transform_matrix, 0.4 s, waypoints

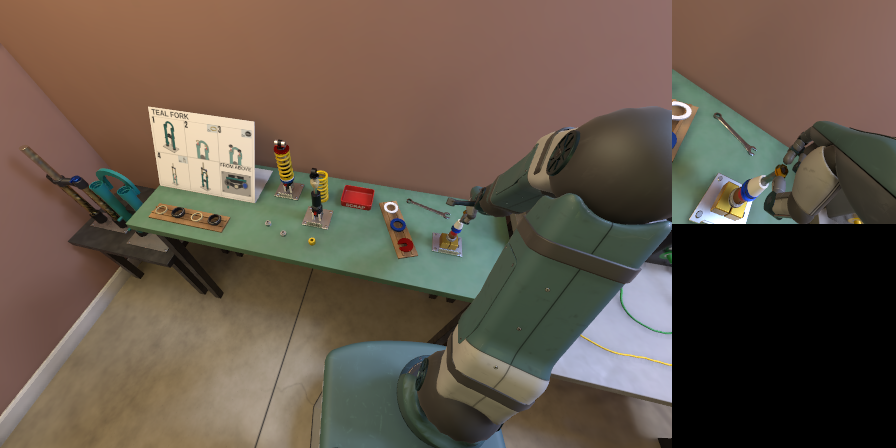R 536 -192 172, 6 -3 -100, 91 -40 6, 12, tips 18 28 107, 17 66 108, 7 44 74. Base. Camera 14 176 798, 60 3 -80, 4 -100 0
matrix: 0.402 0.914 0.057 0.536 0.916 -0.401 -0.025 -0.192 0.000 0.063 -0.998 0.172; gripper: 0.012; thumb: 0.018 0.028 0.107; index: 0.017 0.066 0.108; middle: 0.007 0.044 0.074
base: 0.000 0.000 0.000

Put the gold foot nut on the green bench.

matrix: 0.401 0.914 0.057 0.535 0.916 -0.400 -0.025 -0.192 0.000 0.062 -0.998 0.172; gripper: 0.004; thumb: 0.018 0.031 0.107; index: 0.018 0.058 0.108
